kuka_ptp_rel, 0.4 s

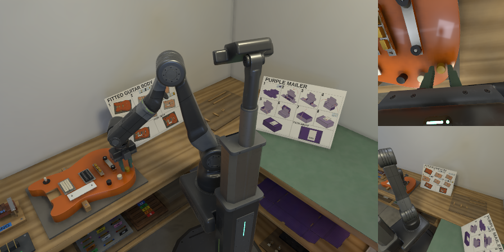R joints -72 27 104 0 49 58, 241 352 940, 0 0 -100, 25 -97 0, 29. Torso joints 453. Base. Camera -783 451 1869, 75 -31 -59, -40 -91 -4

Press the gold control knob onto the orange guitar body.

PTP_REL {A1 -1.00, A2 -4.06, A3 -7.09, A4 -0.02, A5 11.15, A6 1.03}
